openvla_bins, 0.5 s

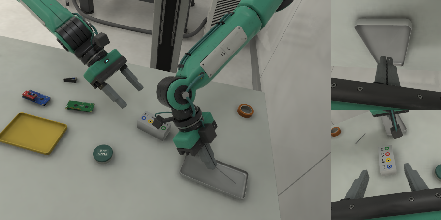R -96 -42 636, 66 72 21, -48 62 -62, 70. L 115 134 581, 44 83 34, 59 -55 59, 1. Camera 552, 10 -66 -74

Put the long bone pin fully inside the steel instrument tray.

128 128 129 128 128 128 162 128 134 135 131 127 130 0
